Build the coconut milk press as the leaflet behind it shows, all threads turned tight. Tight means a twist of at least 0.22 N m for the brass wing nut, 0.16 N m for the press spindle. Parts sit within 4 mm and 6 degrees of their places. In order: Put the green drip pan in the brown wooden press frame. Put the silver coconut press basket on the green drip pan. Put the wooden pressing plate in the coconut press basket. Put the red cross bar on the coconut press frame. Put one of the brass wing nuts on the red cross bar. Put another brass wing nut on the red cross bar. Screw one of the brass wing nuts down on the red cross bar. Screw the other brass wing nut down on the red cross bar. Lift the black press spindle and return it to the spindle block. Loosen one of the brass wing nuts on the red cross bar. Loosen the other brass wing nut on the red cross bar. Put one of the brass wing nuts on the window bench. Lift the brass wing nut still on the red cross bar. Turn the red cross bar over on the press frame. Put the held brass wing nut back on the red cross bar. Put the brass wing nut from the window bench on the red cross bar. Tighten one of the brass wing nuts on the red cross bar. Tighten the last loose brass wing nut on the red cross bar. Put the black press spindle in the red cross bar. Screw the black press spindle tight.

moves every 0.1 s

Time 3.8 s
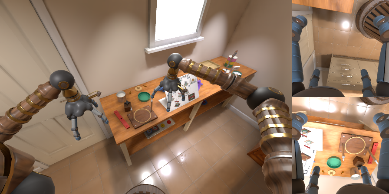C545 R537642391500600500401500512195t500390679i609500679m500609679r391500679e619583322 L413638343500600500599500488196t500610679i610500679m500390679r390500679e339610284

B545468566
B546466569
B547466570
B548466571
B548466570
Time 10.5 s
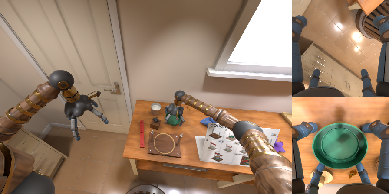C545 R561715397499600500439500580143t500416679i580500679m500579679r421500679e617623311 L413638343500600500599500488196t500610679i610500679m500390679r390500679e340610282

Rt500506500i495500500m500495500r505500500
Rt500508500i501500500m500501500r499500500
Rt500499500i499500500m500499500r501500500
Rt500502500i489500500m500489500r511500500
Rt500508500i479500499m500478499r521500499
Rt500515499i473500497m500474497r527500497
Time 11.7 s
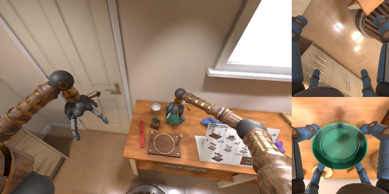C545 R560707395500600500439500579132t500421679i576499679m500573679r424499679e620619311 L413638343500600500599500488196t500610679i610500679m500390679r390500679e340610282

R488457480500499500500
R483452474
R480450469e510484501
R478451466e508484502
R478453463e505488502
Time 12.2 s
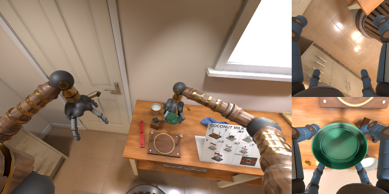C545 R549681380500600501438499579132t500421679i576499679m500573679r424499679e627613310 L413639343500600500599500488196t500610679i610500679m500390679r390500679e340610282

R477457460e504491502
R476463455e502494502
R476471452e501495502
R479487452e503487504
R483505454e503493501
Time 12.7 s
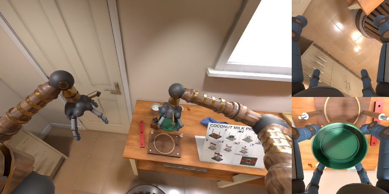C545 R537667356500600501438499579132t500421679i576499679m500573679r424499679e630607310 L413639343500600500599500488196t500610679i610500679m500390679r390500679e340610282

R488524459498499501500e501511493
R492539465499497501500e500522487
R496547473499494500500e500524486
R498548479499491500500e499520488
R500546486500489500500e499515491
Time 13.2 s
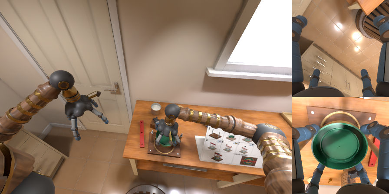C545 R533691341500600500430500572132t500421679i576499679m500573679r424499679e630617304 L413639343500600500599500488196t500610679i610500679m500390679r390500679e340610282

R501541492500488500500e499510494
R500530495500490500500e498506498
R500518498500492500500
R501507498
R501500499
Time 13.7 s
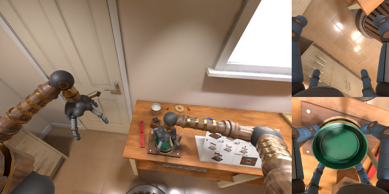C545 R533703339500600500421500561132t500421679i576499679m500573679r424499679e629620303 L413639343500600500599500488196t500610679i610500679m500390679r390500679e340610282

hold
hold
R501505500500500501500
R501511501
R501512501
R500510499501500500500
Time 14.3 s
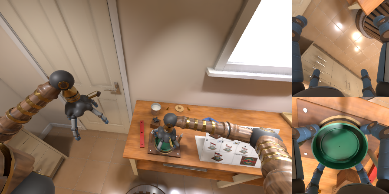C545 R533708340500600500421500561132t500421679i576499679m500573679r424499679e629622302 L413639343500600500599500488196t500610679i610500679m500390679r390500679e340610282

R500507499
R501505499
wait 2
R501500499
hold
Rt500510500i481501499m500482499r519501499
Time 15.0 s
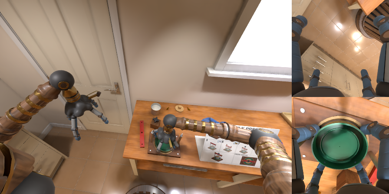C545 R533710340500600500421499561134t500421679i577499679m500574679r424499679e628623301 L413639343500600500599500488196t500610679i610500679m500390679r390500679e340610282

Rt500503500i494500500m500494500r507500500
R501499499t500499500i501500500m500501500r499500500
R501498499t500499500i501500500m500501500r499500500
R501496499t500498500i502500500m500502500r498500500
R501490499t500498500i502500500m500502500r498500500
R500483499t500494500i506500500m500507500r494500500
R499472499t500494500i507501500m500510500r493501500
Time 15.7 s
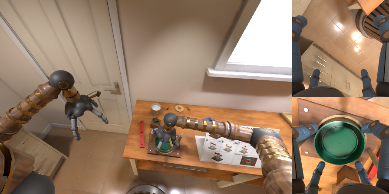C545 R532704340499600501421499561144t500416679i581499679m500579679r419499679e629621302 L413639343500600500599500488196t500610679i610500679m500390679r390500679e340610282

R497462499t500497500m500508500e501484511
R494451502e498479517
R491444506e494476521
R492441514e493474522
R496444522e493472521
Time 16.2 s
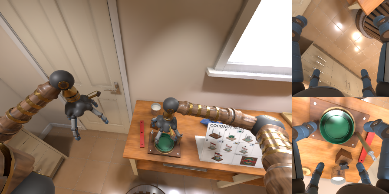C545 R529675345500600501421499561152t500414679i586500679m500585679r415500679e628610311 L413639343500600500599500488196t500610679i610500679m500390679r390500679e340610282

R501454533e491473520
R504465544e491476518
R503481554e485482519
R500496559500500500500e480489519
R497508560e474495520
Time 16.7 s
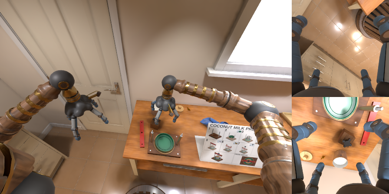C545 R529663373500600499420500561152t500414679i586500679m500585679r415500679e622598321 L413639343500600500599500488196t500610679i610500679m500390679r390500679e340610282

R495515560e470499520
R494521558e468501519
R493524556e464503519
R492528554e460505518
R492530552e457507516
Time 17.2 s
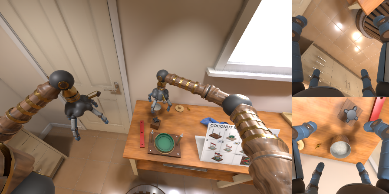C545 R525676405500600498420501561152t500414679i586500679m500585679r415500679e603598332 L413638343500600500599500488196t500610679i610500679m500390679r390500679e340610282

R493531544e458507514
R495530534
R497524521
R500517510
R501510502
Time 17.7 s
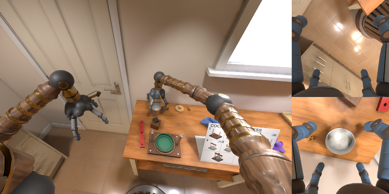C545 R523689419500600499421500561152t500414679i586500679m500585679r415500679e586602336 L414638342500600500599500488196t500610679i610500679m500390679r390500679e341610282

hold
hold
hold
R501506500t500507500i497500500m500498500r502500500
R501514500t500513500i492500500m500493500r508500500
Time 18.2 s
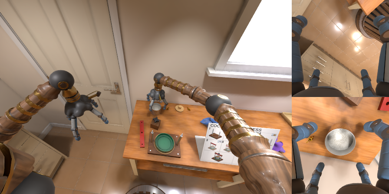C545 R523692419500600500421500561147t500418679i585500679m500585679r415500679e586603336 L414638343500600500599500488196t500610679i610500679m500390679r390500679e340610282

R501521500t500515500i488500500m500489500r512500500
R501524500t500508500i488500500m500489500r512500500
R501521498i488500500m500489500r512500500e487508501
R501515498t500501500i488500500m500489500r512500500e490504501
R501509499t500503500i488500500m500488500r512500500
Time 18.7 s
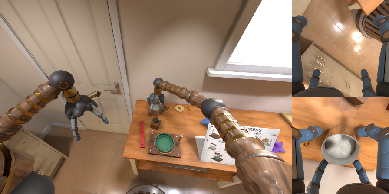C545 R523703419500600500421500561120t500429679i567500679m500568679r433500679e582608335 L414639343500600500599500488196t500610679i610500679m500390679r390500679e340610282

R501506498t500508500i488500500m500488500r512500500
Rt500512500i488500500m500488500r512500500
R501500498t500512500i495500500m500489500r505500500
Rt500512500i500501500m500494500r505500500
Rt500506500i501500500m500499500r501500500
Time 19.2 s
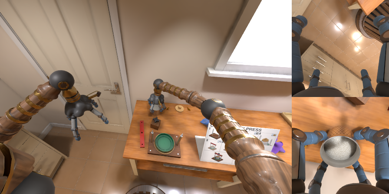C545 R523704419500600500421500561093t500443680i558500679m500556680r444500679e581609335 L414639343500600500599500488196t500610679i610500679m500390679r390500679e340610282

Rt500502499i495500499m500495499r505500499
Rt500508498i486500497m500485496r513500497
Rt500514496i478500494m500476493r522500494
Rt500516496i476500494m500474492r524500493
R501497499t500516495
R501490499
R502480498i477501494r523501493
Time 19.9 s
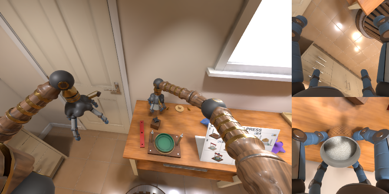C545 R523702419500600500421500561090t500444679i556500679m500554679r446500679e582608335 L414639343500600500599500488196t500610679i610500679m500390679r390500679e340610282

R506471492
R512465485
R518459474e537486494
R522456465e544484490
R523457458e545486486
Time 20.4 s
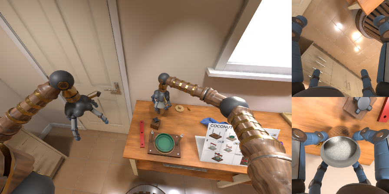C545 R531682407500600502421499561090t500444679i556500679m500554679r446500679e601602331 L414639342500600500599500488196t500610679i610500679m500390679r390500679e340610281

R520462451e542491483
R514469445e537495481
R508476441e531499481
R501485438e525503482
R496493436e518508484
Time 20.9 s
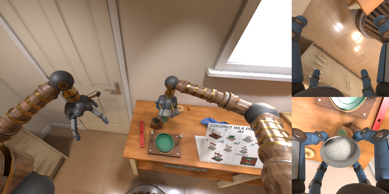C545 R535669376500600502421499561090t500444679i556500679m500554679r446500679e622600320 L413639343500600500599500488196t500610679i610500679m500390679r390500679e340610282

R493502436e514511485
R492510437e511515485
R494518440499500500500e509520483
R498525445e508522482
R502532459e507522482
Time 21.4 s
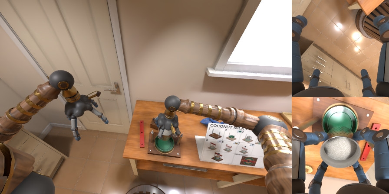C545 R532679344500600502421499561090t500444679i556500679m500554679r446500679e630609310 L413638343500600500599500488196t500610679i610500679m500390679r390500679e340610282

R505536474e506520483
R505529486e503514488
R503519494e500508494
R501508498
R501501499
